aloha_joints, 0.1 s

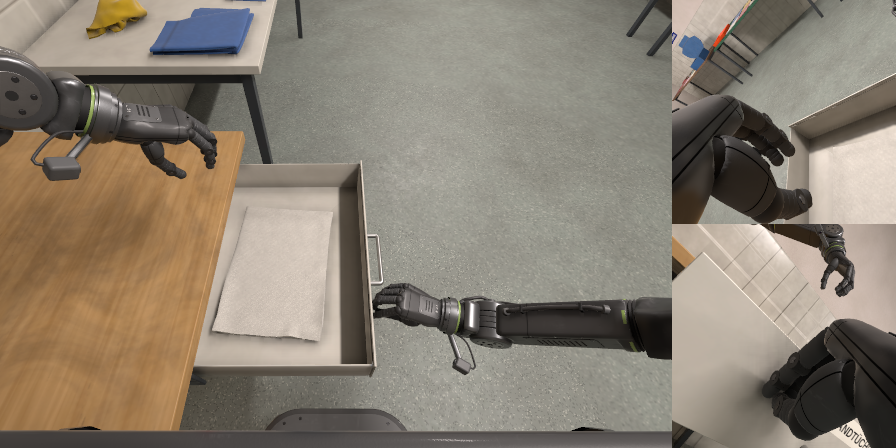R joints 50 53 -114 96 37 44 6, 341 -79 724, 19 74 -64, 15 62 77, 0, tips 10 36 100, 20 41 105, 3 42 105, -10 42 102, -23 44 92. L joints 71 73 -65 118 102 -55 -25, 466 209 991, 14 -9 -99, -43 89 -14, 30, tips 12 -18 105, 17 -60 105, 3 -61 106, -10 -61 102, -23 -62 92. Torso joints 675. Base. Head 0 55. Camera 125 0 1334, 57 0 -82, 0 -100 0
[1.242, 1.279, -1.132, 2.068, 1.774, -0.959, -0.433, 0.37, 0.012, -0.018, 0.105, 0.017, -0.060, 0.105, 0.003, -0.061, 0.106, -0.010, -0.061, 0.102, -0.023, -0.062, 0.092, 0.869, 0.917, -1.991, 1.681, 0.639, 0.776, 0.101, 0.00, 0.010, 0.036, 0.100, 0.020, 0.041, 0.105, 0.003, 0.042, 0.105, -0.010, 0.042, 0.102, -0.023, 0.044, 0.092, 0.675, 0.000, 0.000, 0.000, 0.002, 0.961]

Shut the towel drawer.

[1.242, 1.279, -1.132, 2.067, 1.775, -0.959, -0.434, 0.37, 0.012, -0.019, 0.105, 0.017, -0.060, 0.105, 0.003, -0.061, 0.106, -0.010, -0.061, 0.102, -0.023, -0.062, 0.092, 0.867, 0.914, -1.989, 1.684, 0.641, 0.771, 0.097, 0.00, 0.012, 0.059, 0.087, 0.018, 0.030, 0.099, 0.004, 0.034, 0.101, -0.010, 0.042, 0.102, -0.024, 0.045, 0.092, 0.675, 0.000, 0.000, 0.000, 0.001, 0.960]
